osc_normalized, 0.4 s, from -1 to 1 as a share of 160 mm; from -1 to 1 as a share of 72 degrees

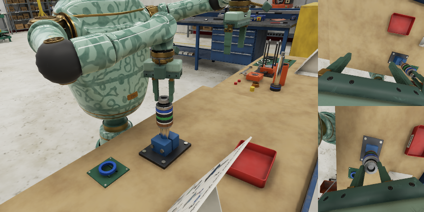R 384 -75 216, 0 0 -100, 91 41 0, 36. L 485 210 332, 0 0 -100, 0 -100 0, 110. Base. Camera 787 -565 510, -58 67 -46, 77 64 -4

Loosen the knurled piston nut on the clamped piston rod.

[0.004, 0.001, 0.008, -0.004, 0.012, 0.667, 1.00, 0.000, 0.000, 0.000, 0.000, 0.000, 0.000, -1.00, 0.000, 0.000, 0.000]
